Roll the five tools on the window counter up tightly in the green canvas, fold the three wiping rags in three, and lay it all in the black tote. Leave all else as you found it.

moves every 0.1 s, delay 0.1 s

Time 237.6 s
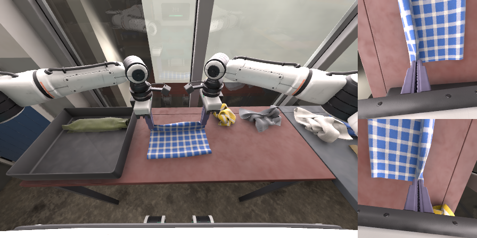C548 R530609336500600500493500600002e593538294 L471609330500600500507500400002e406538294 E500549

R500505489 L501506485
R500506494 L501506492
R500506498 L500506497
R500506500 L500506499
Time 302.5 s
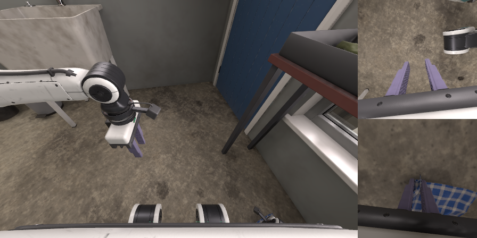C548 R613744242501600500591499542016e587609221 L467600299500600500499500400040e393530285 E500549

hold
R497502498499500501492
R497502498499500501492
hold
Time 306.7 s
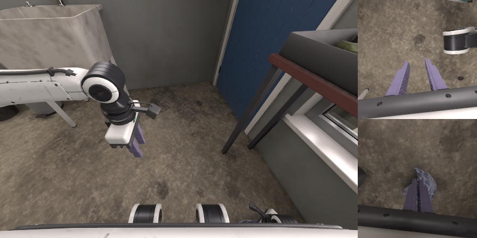C548 R592704246500600500582500557004e587596182 L467599299500600500499500400040e393530285 E500549

R500489500e496489501 L500489500e500487500
R500486500e498484501 L500485500e500484500
R500482500e500481500 L500483500e500482500
R500478500e501479499 L500478500e500479500
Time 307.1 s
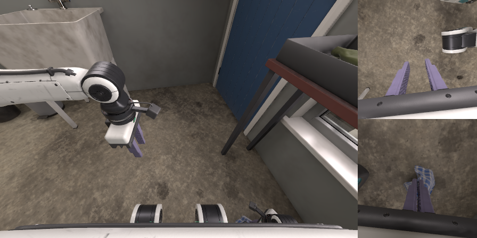C548 R592704246500600500582500557004e586598182 L467599299500600500499500400040e393531285 E500549

R500475500e501478498 L500475500e500478500
R501475500e501478498 L500475500e500478500
R500478500e501479500 L500478500e500479500
R500480500e500480501 L500480500e500480500
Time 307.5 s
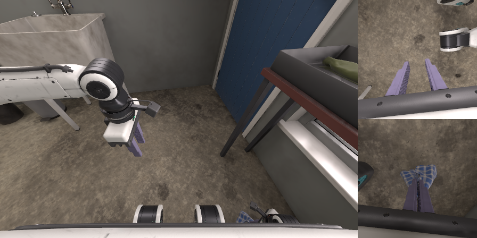C548 R592703246500600500582500557004e587597182 L467598299500600500499500400040e393531285 E500549

R500480500e500480501 L500481500e500480500
R500480500e500480500 L500480500e500479500
R500481500e500480500 L500481500e500480500
R500480500e500480500 L500480500e500480500
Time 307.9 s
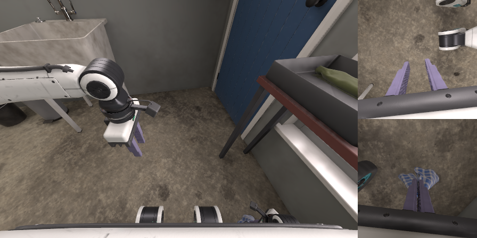C548 R592703246500600500582500557004e587597182 L467598299500600500499500400040e393531285 E500549

R500480500e500480500 L500480500e500480500
R500479500e500480500 L500479500e500480500
R500480500e500480500 L500480500e500480500
R500481500e500480501 L500481500e500480500
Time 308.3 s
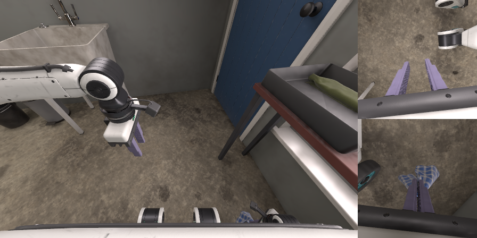C548 R592703246500600500582500557004e587597182 L467597299500600500499500400040e393531285 E500549

R500480500e500479500 L500480500e500480500
R500480500e500479500 L500480500e500480500
R500479500e500479500 L500479500e500479500
R500478500e500479500 L500479500e500479500
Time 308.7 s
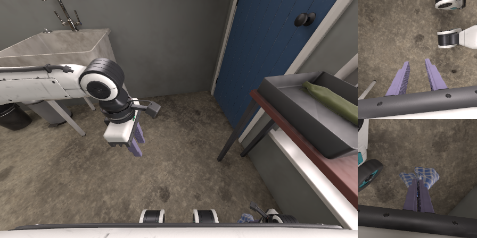C548 R592703246500600500582500557004e587597182 L467598299500600500499500400040e393531285 E500549

R500480500e500479500 L500480500e500479500
R500480500e500480501 L500480500e500479500
R500480500e500480500 L500480500e500480500
R500480500e500480500 L500480500e500480500
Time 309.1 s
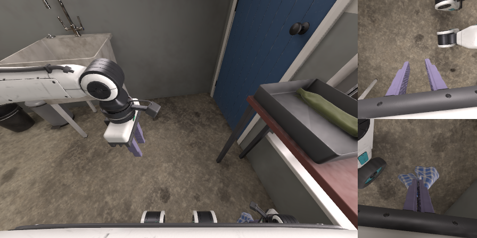C548 R592703246500600500582500557004e587597182 L467598299500600500499500400040e393531285 E500549

R500479500e501479500 L500479500e500480500
R500478500e501479500 L500478500e500479500
R500479500e500480500 L500479500e500479500
R500481500e500481500 L500481500e500480500
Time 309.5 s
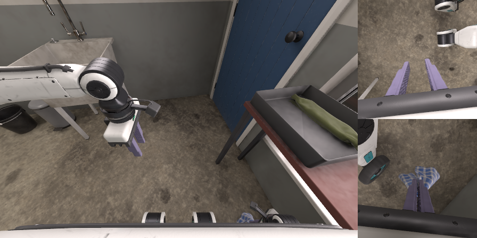C548 R592703246500600500582500557004e587597182 L467598299500600500499500400040e393531285 E500549

R500482500e500481501 L500482500e500481500
R500481500e500480501 L500481500e500481500
R500481500e500480501 L500481500e500481500
R500484500e499482502 L500484500e500482500
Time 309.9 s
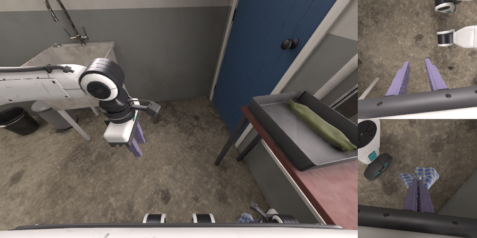C548 R592703246500600500582500557004e587597182 L467598299500600500499500400040e393531285 E500549

R500489500e499485502 L500489500e500485500
R500493500e499491501 L500493500e500491500
Re500497500
hold
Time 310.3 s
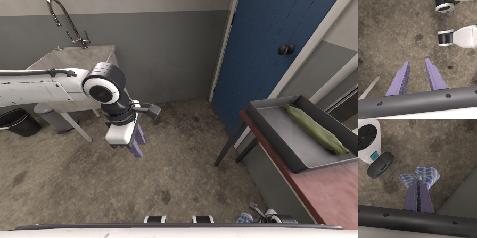C548 R592705246500600500582500557004e586597182 L467600299500600500499500400040e393531285 E500549

R500499500
hold
hold
hold
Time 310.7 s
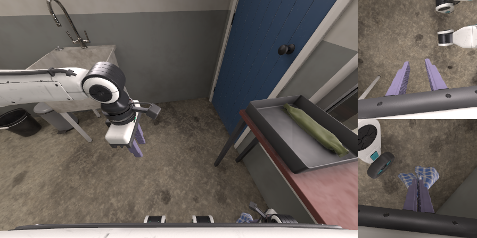C548 R592705246500600500582500557004e587597182 L467599299500600500499500400040e393530285 E500549

hold
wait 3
R499499501
R498499503
R496499507
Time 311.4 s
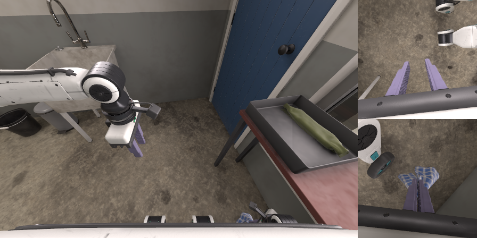C548 R592704246500600500582500557004e587597182 L467599299500600500499500400040e393530285 E500549

R493498512500499500500
R490496517
R488495521500498499500
R485494525501497499500
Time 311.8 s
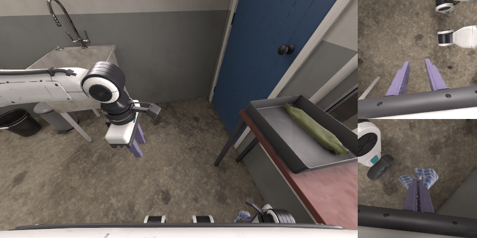C548 R589704251500600500582500558004e586599185 L467599299500600500499500400040e393530285 E500549

R483492528501497499500e500509518
R480489532501497500500e502509522
R478487535501496500500e501510526
R477485537500495499500e500511529
